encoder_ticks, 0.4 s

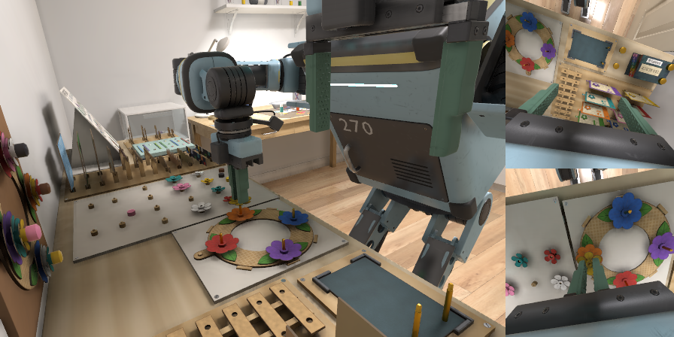R joints 126 24 -93 110 -87 87 -95, 444 -60 53, 0 -1 -100, -1 100 -1, 13. L joints 153 48 -99 100 -67 101 -128, 489 263 240, 0 0 -100, 0 100 0, 110. Torso joints 348. Base. Camera 712 424 298, -50 -80 -33, -83 55 -7
3476,2326,984,3297,1061,3042,962,13,3789,2599,921,3183,1289,3198,591,110,348,0,0,2048

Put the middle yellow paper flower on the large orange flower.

3473,2332,982,3299,1057,3039,976,10,3789,2599,921,3183,1289,3198,591,110,348,0,0,2048
